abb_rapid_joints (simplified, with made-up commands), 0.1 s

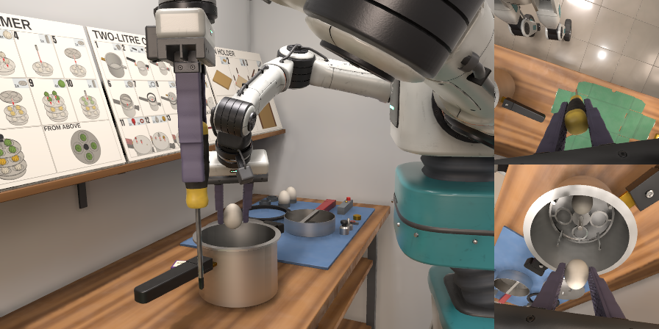R joints 104 -1 -112 86 91 -98 152, 463 -69 152, 19 -49 -85, 93 36 0, 42. L joints 118 66 -88 108 -70 112 -119, 382 330 328, 0 0 -100, -26 97 0, 29. Torso joints 374. Base. Camera 194 789 412, 26 -95 -16, -97 -26 -3
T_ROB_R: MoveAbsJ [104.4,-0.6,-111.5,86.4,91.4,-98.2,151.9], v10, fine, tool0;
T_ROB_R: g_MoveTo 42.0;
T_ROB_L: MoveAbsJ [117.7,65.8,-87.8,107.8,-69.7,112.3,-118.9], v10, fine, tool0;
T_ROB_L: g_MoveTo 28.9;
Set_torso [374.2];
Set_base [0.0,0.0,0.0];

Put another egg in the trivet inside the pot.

T_ROB_R: MoveAbsJ [101.6,-1.1,-113.1,86.0,89.3,-96.4,153.1], v150, fine, tool0;
T_ROB_R: g_MoveTo 40.2;
T_ROB_L: g_MoveTo 0.2;
